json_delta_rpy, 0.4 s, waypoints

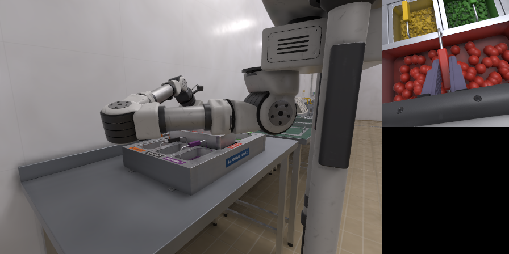R 578 -273 179, -12 -67 -74, -98 18 0, 14. Base. Camera 151 528 312, 51 -84 -17, -86 -52 -2

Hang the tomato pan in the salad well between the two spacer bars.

{"arm": {"position": {"x": -1.4, "y": 1.3, "z": -38.8}, "rotation": {"roll": -0.4, "pitch": 0.7, "yaw": 0.0}, "grip": 0.00}}
